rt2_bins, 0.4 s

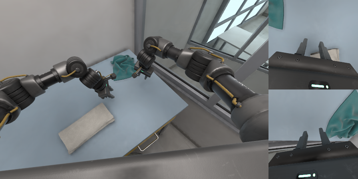R 646 -119 917, 25 0 -97, 56 82 15, 39. L 531 86 916, 17 -32 -93, -98 -12 -13, 39. Base. Head -6 56. Camera 120 -10 1550, 56 -6 -83, -10 -99 0

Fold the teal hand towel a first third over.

0 128 130 129 128 128 128 165 128 130 128 128 128 128 164 137 128 123 128 128
